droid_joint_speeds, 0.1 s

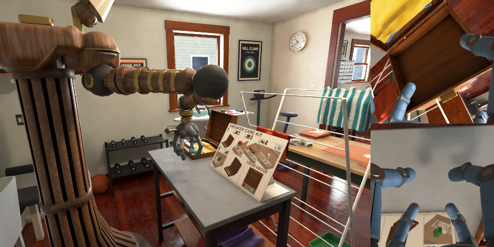R joints 59 89 -109 135 76 -77 39, 474 -221 144, 0 0 -100, 79 62 0, 80, tips 0 -50 178, 49 0 179, 0 50 179, -49 0 179. L joints 37 91 -92 97 67 -74 -26, 839 139 285, 45 -2 -89, -1 100 -3, 115, tips 0 73 179, 145 0 159, 0 -61 179, -146 0 158. Torso joints 412. Base. Camera -6 -1088 539, 47 86 -22, 87 -49 -3

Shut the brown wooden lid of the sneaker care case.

[0.00, 0.00, 0.00, 0.00, 0.00, 0.00, 0.00, 0.59, 0.000, 0.000, 0.000, 0.000, 0.000, 0.000, 0.000, 0.000, 0.000, 0.000, 0.000, 0.000, -0.15, 0.04, 0.07, -0.24, 0.01, 0.12, -0.39, 0.51, 0.000, -0.055, 0.000, 0.000, 0.000, 0.000, 0.000, 0.036, 0.000, 0.000, 0.000, 0.000, 0.000, 0.000, 0.000, 0.00]
